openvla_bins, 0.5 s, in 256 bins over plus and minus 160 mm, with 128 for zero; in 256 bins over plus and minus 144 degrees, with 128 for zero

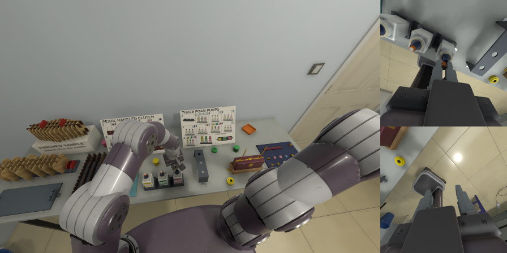R 436 274 584, 1 69 73, 90 32 -31, 53. L -86 225 779, -1 69 72, 92 -28 28, 11. Base. Camera 914, 0 -69 -72

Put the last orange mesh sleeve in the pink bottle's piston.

128 128 128 128 128 128 143 133 132 131 128 128 128 22 128 128 128
